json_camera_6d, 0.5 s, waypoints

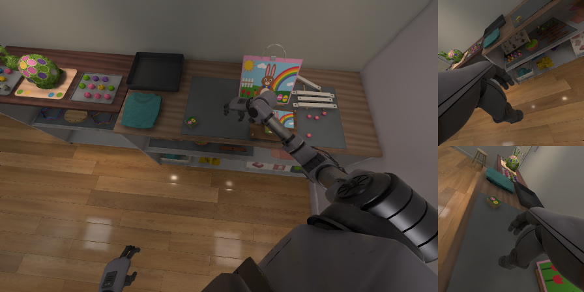R 75 -156 845, -10 34 94, -86 -50 9, 61, tips 15 9 124, 24 84 125, 5 85 125, -11 40 66, -27 38 59. L -320 443 612, 0 37 93, 13 92 -36, 60, tips 15 -9 124, 24 -84 126, 5 -84 126, -11 -40 66, -27 -38 59. Base. Head -39 69. Camera 828, 0 -36 -93
{"right": {"position": [0.075, -0.156, 0.845], "rotation": [-0.499, 0.797, -0.341, -0.861, -0.501, 0.088], "gripper": 0.061, "thumb": [0.015, 0.009, 0.124], "index": [0.024, 0.084, 0.125], "middle": [0.005, 0.085, 0.125], "ring": [-0.011, 0.040, 0.066], "little": [-0.027, 0.038, 0.059]}, "left": {"position": [-0.320, 0.443, 0.612], "rotation": [0.991, -0.124, 0.050, 0.133, 0.922, -0.363], "gripper": 0.060, "thumb": [0.015, -0.009, 0.124], "index": [0.024, -0.084, 0.126], "middle": [0.005, -0.084, 0.126], "ring": [-0.011, -0.040, 0.066], "little": [-0.027, -0.038, 0.059]}, "base": [0.000, 0.000, 0.000], "head": [-0.687, 1.199]}

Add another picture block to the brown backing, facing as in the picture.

{"right": {"position": [-0.131, -0.156, 0.868], "rotation": [-0.710, 0.654, -0.261, -0.704, -0.666, 0.245], "gripper": 0.061, "thumb": [0.015, 0.009, 0.124], "index": [0.024, 0.084, 0.125], "middle": [0.005, 0.085, 0.125], "ring": [-0.012, 0.041, 0.066], "little": [-0.027, 0.038, 0.059]}, "left": {"position": [-0.320, 0.443, 0.612], "rotation": [0.991, -0.124, 0.047, 0.133, 0.923, -0.362], "gripper": 0.060, "thumb": [0.015, -0.009, 0.124], "index": [0.024, -0.084, 0.126], "middle": [0.005, -0.084, 0.126], "ring": [-0.011, -0.040, 0.066], "little": [-0.027, -0.038, 0.059]}, "base": [0.000, 0.000, 0.000], "head": [-0.687, 1.199]}
